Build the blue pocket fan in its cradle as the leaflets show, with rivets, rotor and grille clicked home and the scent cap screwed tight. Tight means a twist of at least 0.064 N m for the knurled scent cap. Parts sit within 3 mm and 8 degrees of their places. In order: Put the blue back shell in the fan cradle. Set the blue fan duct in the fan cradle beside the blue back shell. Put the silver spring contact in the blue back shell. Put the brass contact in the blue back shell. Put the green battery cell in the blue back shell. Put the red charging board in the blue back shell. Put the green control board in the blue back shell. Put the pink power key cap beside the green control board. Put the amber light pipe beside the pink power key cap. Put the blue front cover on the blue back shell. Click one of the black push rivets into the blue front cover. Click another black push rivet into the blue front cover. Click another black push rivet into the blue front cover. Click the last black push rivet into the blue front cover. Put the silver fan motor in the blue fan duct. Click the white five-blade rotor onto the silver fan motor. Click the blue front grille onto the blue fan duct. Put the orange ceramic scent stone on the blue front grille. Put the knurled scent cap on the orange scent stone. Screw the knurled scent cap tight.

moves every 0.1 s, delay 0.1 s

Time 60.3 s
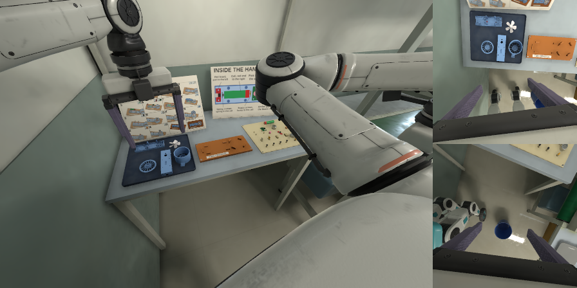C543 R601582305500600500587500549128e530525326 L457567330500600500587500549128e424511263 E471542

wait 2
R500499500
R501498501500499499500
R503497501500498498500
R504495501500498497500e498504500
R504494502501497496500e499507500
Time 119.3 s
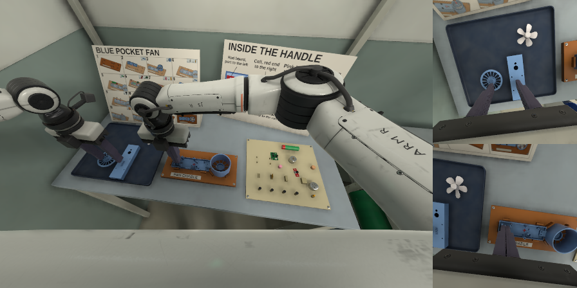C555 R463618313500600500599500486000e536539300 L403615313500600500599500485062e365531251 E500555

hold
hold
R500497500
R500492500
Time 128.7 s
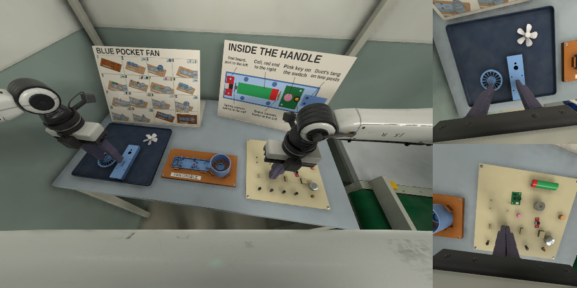C555 R548621300500600500599500487000e618536277 L403615313500600500599500485062e365531251 E500555

R500496500
R499491500
R493486501
R485482503e489489513
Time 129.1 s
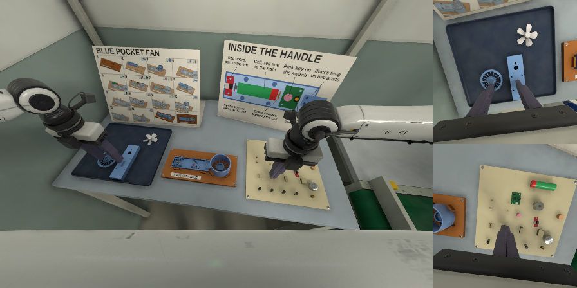C555 R548618300500600500599500486000e618536277 L403615313500600500599500485062e365531251 E500555

R471480505e477487523
R459481507
R448483509
R441486510
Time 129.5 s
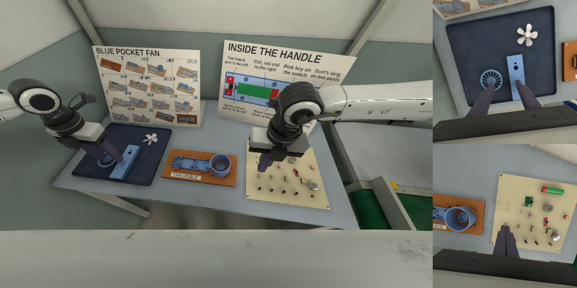C555 R533609302500600500599500486000e608531286 L403616313500600500599500485062e365531251 E500555

R438490510
R437493510
R437497510e439498519
R439501510
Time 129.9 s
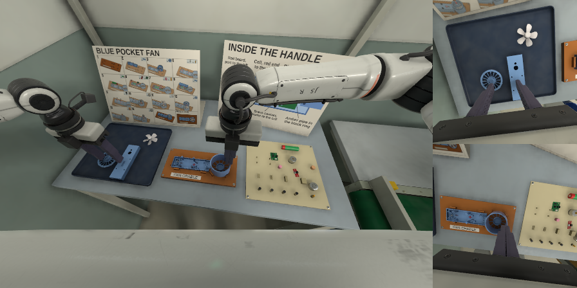C555 R505605306501600499599499487000e583530300 L403615313500600500599500485062e365531251 E500555

R446506509
R456510508
R471513506
R484513504
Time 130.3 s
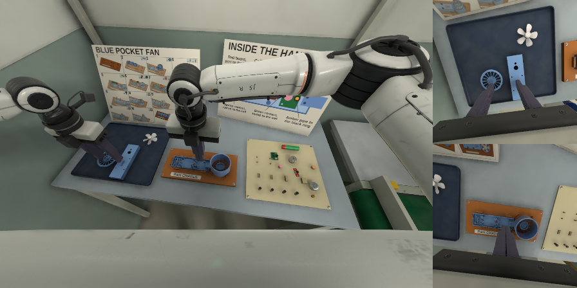C555 R484608310501600499599499487000e559531304 L403615313500600500599500485062e365531250 E500555

R493509503
R497505502
hold
hold
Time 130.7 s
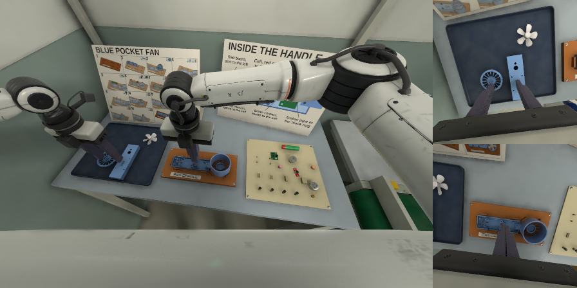C555 R480611311500600500599500487000e554533304 L403615313500600500599500485062e365531251 E500555

hold
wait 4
R500505500
R500510500
R500512500
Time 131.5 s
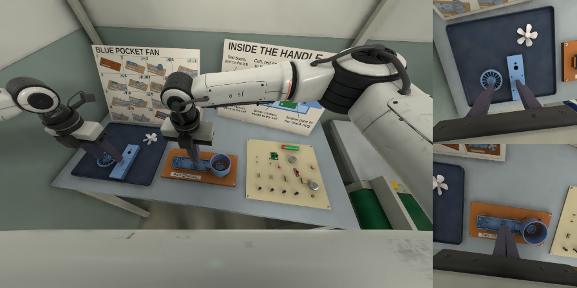C555 R480612311500600500599500487000e555534304 L403615313500600500599500485062e365531251 E500555

R500512500
R500510500
R500508500
R500509500
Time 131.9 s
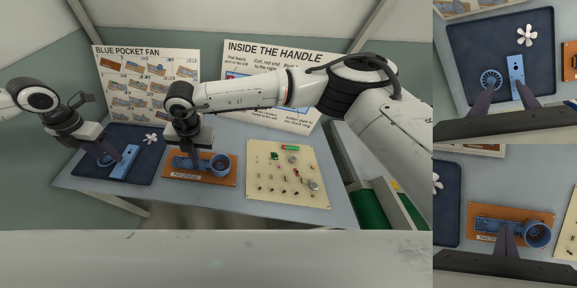C555 R480616311500600500599500487000e554536304 L403615313500600500599500485062e365531251 E500555

hold
hold
R500504500
R500499500
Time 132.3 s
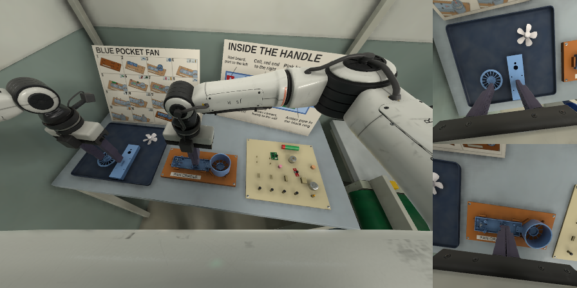C555 R480616311500600500599500487000e554536304 L403615313500600500599500485062e365531251 E500555

R500498499
R500499499
R500502500
R500504500
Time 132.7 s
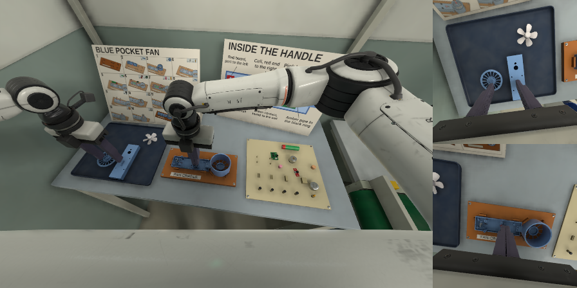C555 R480615311500600500599500487000e554536304 L403615313500600500599500485062e365531251 E500555

R500503500
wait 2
R500501500
R500499500
R500498500
R500499501
R500502501
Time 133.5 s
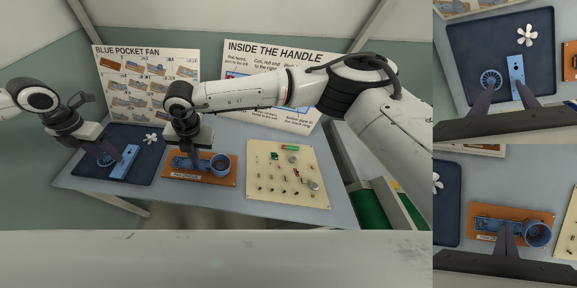C556 R480615310500600500599500487000e554536304 L403615313500600500599500485062e365531250 E500555

R500504500
R500503500
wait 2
R500501500
R500499500
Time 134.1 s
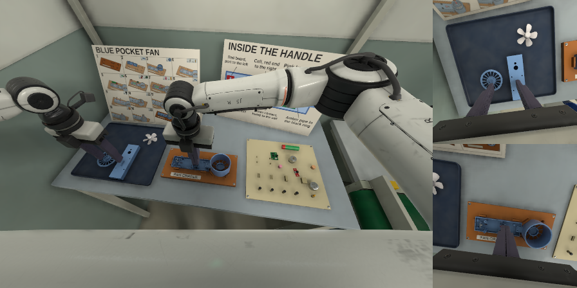C555 R480616311500600500599500487000e554536304 L403615313500600500599500485062e365531251 E500555

R500498500
R500499501
R500502501
R500504500
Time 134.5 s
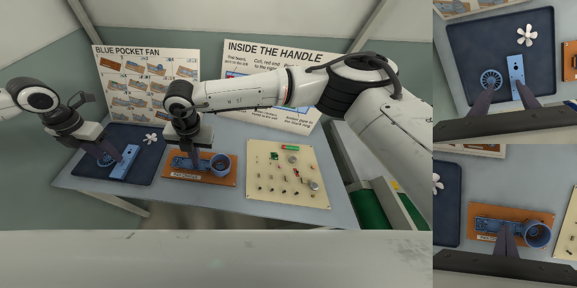C555 R480615311500600500599500487000e554536304 L403615313500600500599500485062e365531251 E500555

R500503500
hold
hold
R500502500
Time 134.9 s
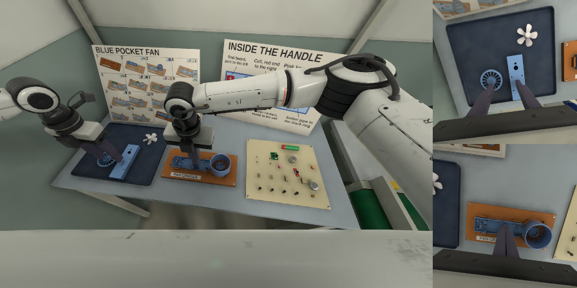C555 R480616311500600500599500487000e554536304 L403615313500600500599500485062e365531251 E500555

R500503500
R500504500
R500504500
hold
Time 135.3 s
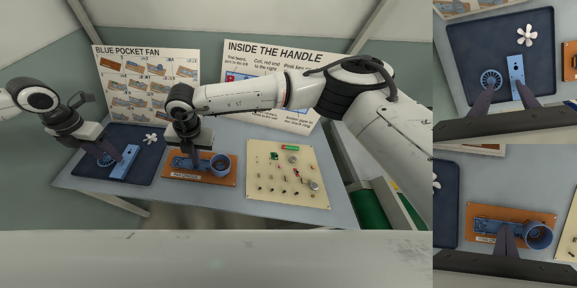C555 R480618311500600500599500487000e554537304 L403615313500600500599500485062e365531251 E500555

hold
R500501500500500500510
R500501500500500500508
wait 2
R499500500
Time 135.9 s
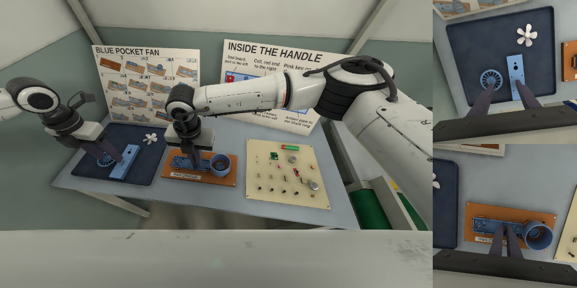C555 R480618311500600500599500487009e554537304 L403615313500600500599500485062e365531251 E500555

R499494500
R500488500500501500500
R504485501500505500500
R509484502500511500500
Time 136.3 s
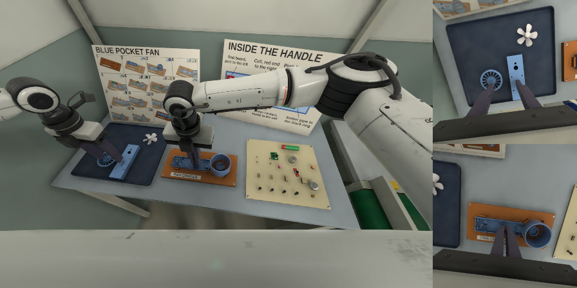C555 R480615311500600500599500485006e554536304 L403615313500600500599500485062e365531251 E500555

R514484503500520500500
R519487504500528500500
R523490504500534499500
R526492505500537499500
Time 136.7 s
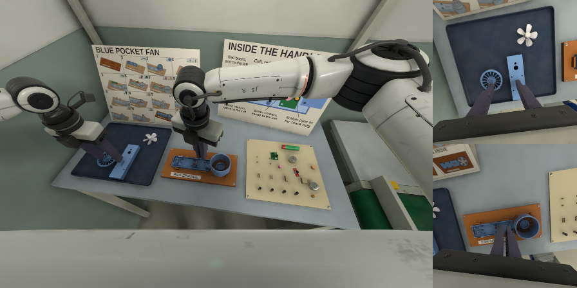C555 R487608312500600500588500452006e560532304 L403615313500600500599500485062e365531251 E500555

R527494506500538500500
R527496506500539500500
R526497505499539500500
R526498505499539500500e523494495
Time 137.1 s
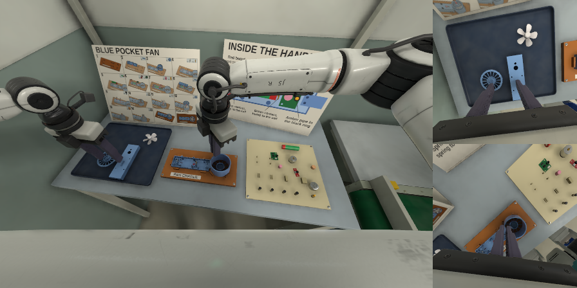C555 R499606315500600500546500411006e571530303 L403615313500600500599500485062e365531250 E500555

R526499505500539500500
R527499505500539499500
R527500506500539499500
R527500506500539500500
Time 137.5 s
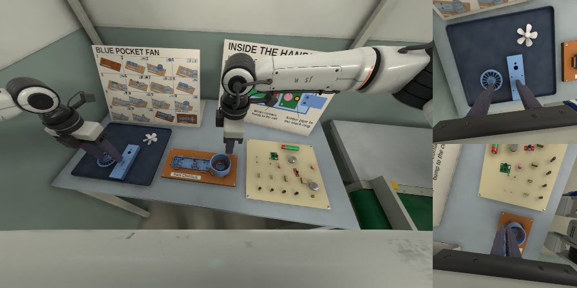C555 R511605317500600500488500401006e582528300 L403615313500600500599500485062e365531250 E500555

R527500505500539500500
R527501506500539499500
R526501506500539499500
R526501505500539500500
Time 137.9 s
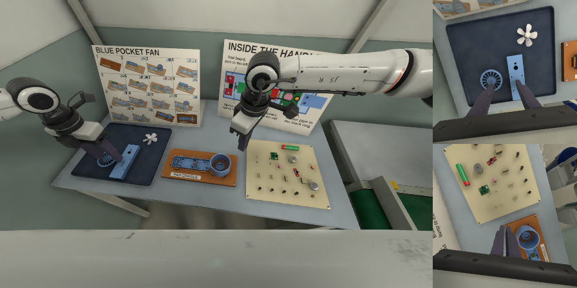C555 R523606320500600500434500425006e592528297 L403615313500600500599500485062e365531250 E500555

R527502505500539500500
R527503505500539500500e519498488
R526503505500539499500e517497489 Le501496501
R526502506500539499500e516499489
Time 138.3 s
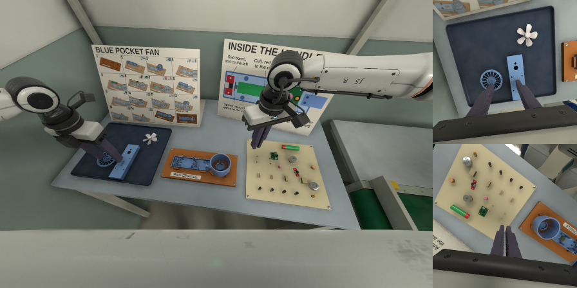C555 R535606322500600500403500476006e601528291 L403615313500600500599500485062e365531250 E500555

R527503506500539500500
R527503505500539500500
R526503505500539500500
R526504505500538499500
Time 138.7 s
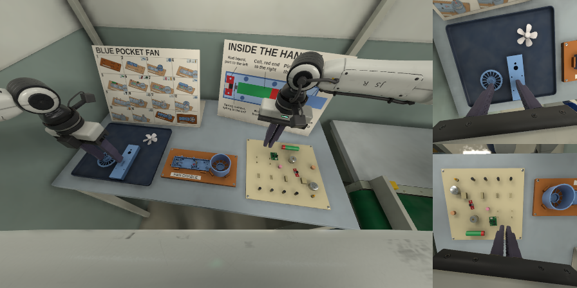C555 R547608325500600500406500535006e609529286 L403615313500600500599500485062e365530251 E500555

R527504506500538499500
R527504506500539500500e512499488
R526505506500539500500
R526505506500539499500
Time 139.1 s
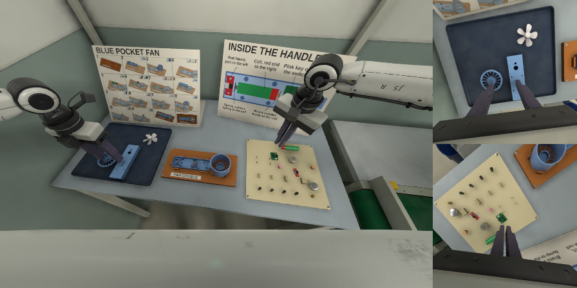C555 R558610327500600500443500582006e615530280 L403615313500600500599500485062e365530251 E500555

R525506505500537499500
R524506505500535500500
R520506504500529500500
R515506503500522500500
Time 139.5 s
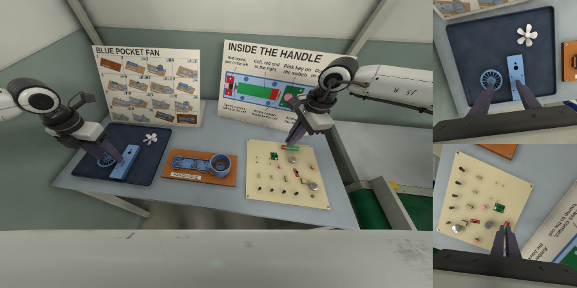C555 R569612330500600500494500600006e619531276 L403615313500600500599500485062e365530251 E500555

R510506502500515500500
R506505501500509500500
R503503500
hold
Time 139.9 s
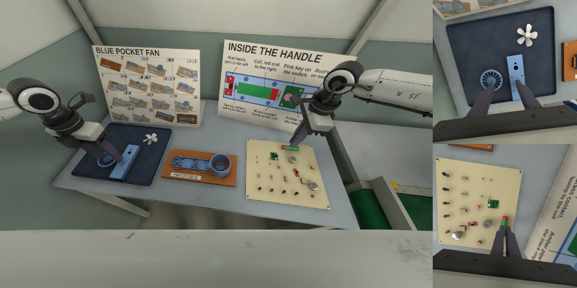C555 R573615330500600500515500599006e621532274 L403615313500600500599500485062e365530251 E500555

R500500500500500499500
hold
hold
R500500500500500500526
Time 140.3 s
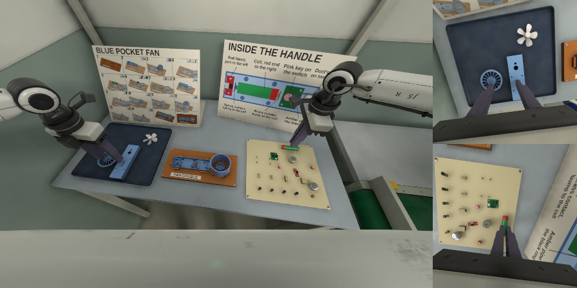C555 R573615330500600500515500599006e620533274 L403615313500600500599500485062e365530251 E500555

hold
hold
hold
hold
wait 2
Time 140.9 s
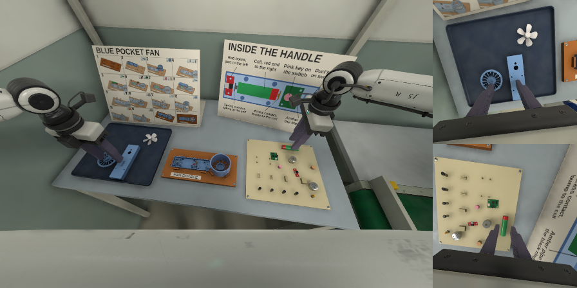C555 R573615330500600500515500599032e620533274 L403615313500600500599500485062e365530251 E500555

hold
R499503500
R499507499
R499511499
R498513500
R499511500
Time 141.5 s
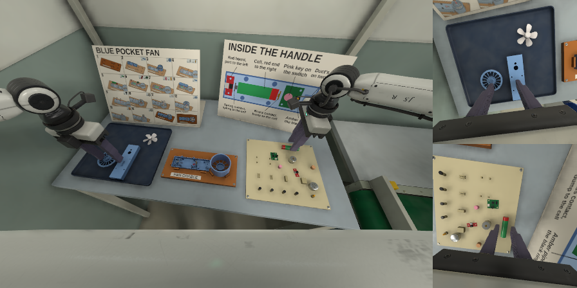C555 R573618330500600500515500599032e620534274 L403615313500600500599500485062e365530251 E500555

R500507500
R500504500
hold
hold
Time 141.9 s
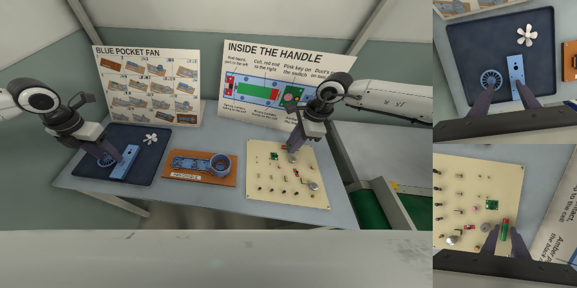C555 R573621330500600500515500599032e620535275 L403615313500600500599500485062e365530251 E500555

hold
R500499500500499500481
hold
hold
hold
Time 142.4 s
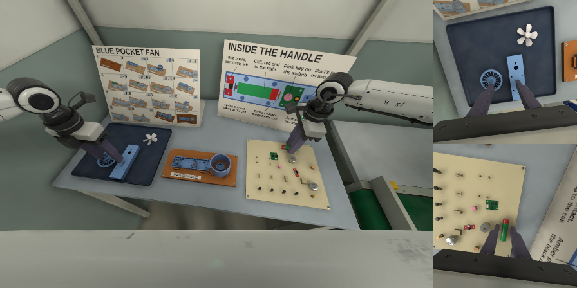C555 R573621330500600500514500599032e620535275 L403615313500600500599500485062e365530251 E500555

hold
hold
R500498500
R500494500500500500494e501495499
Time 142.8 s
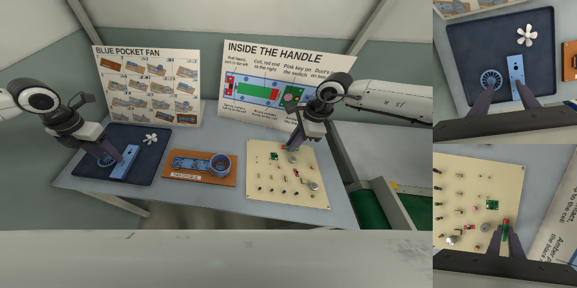C555 R573621330500600500514500599017e620535275 L403615313500600500599500485062e365530251 E500555

R498490500500498500500e501493499 Le500502500
R494488499500495500500e499494501
R487488497500489500500e497496504
R480487496500482500500e494496507
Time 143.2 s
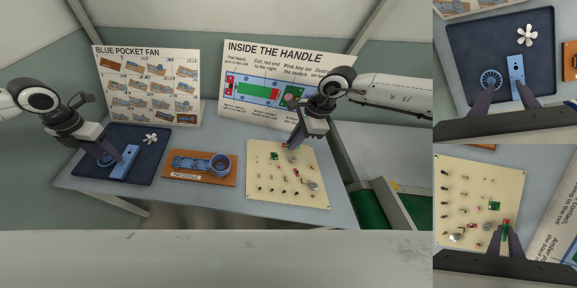C556 R571617330500600500508500600016e620533275 L403615313500600500599500485062e365530251 E500555

R472488495500475500500e490493511
R465489494500469500500
R461489493499465500500
R458490493499463501500
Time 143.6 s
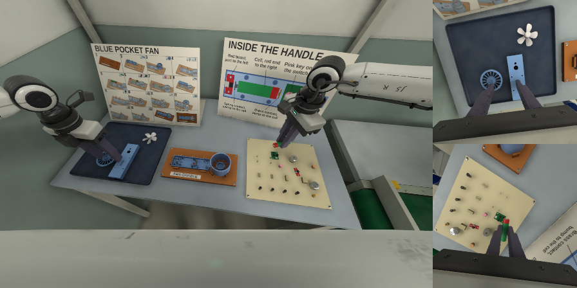C556 R558610327501600500467500594016e616529280 L403614313500600500599500485062e365530250 E500555

R456493492500462501500
R456494492500461501500
R457494492500461500500
R456495492500461500500
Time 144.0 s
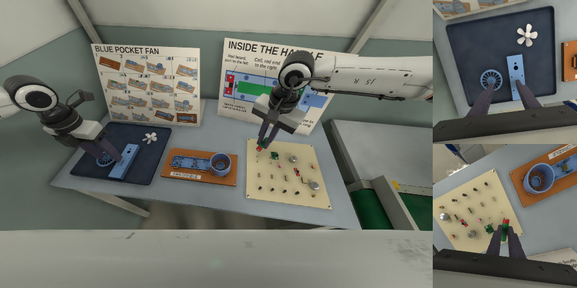C555 R538607324500600500420500560016e605528289 L403614313500600500599500485062e365530250 E500555

R456496492500461501500e470496518
R456496493500461501500
R456497493500460501500
R456498492500460501500
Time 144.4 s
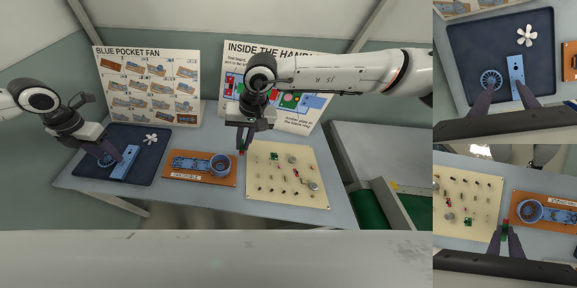C555 R519607320500600500400500503016e591528297 L403615313500600500599500485062e365530251 E500555

R456498492500461501500
R457499492500461500500
R457500493500461501500
R456501493500461501500
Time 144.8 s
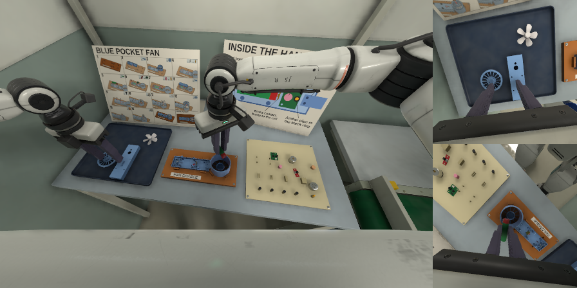C555 R499606317501600499416500445016e574529302 L403615313500600500599500485062e365530251 E500555

R457503492501462501500
R460505492501464501500
R465506494500468501500
R470508495500473501500
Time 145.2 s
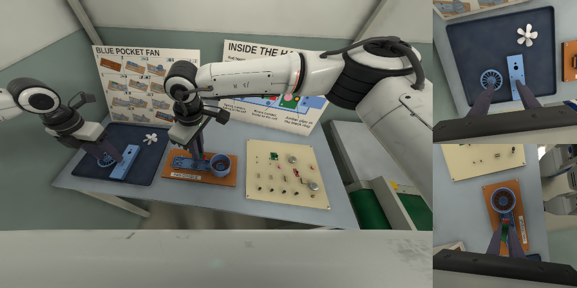C555 R481608313501600500459500409016e557531304 L403615313500600500599500485062e365530251 E500555

R478509496500480501500
R486509498500487500500
R492507499500493500500
R496505499501497501500
